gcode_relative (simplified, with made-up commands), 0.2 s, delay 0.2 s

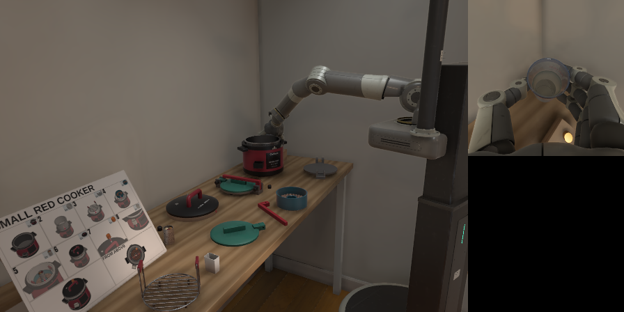R 943 3 112, 69 -29 -67, -39 -92 0, 52, tips 0 -37 176, 30 32 177, 0 38 178, -30 34 178. Base. Camera -640 1325 607, 80 -53 -28, -57 -82 -5

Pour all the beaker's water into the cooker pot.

G91 G1 X-16.6 Y17.4 Z38.4 A1.1 B1.1 C-0.3 S37.4
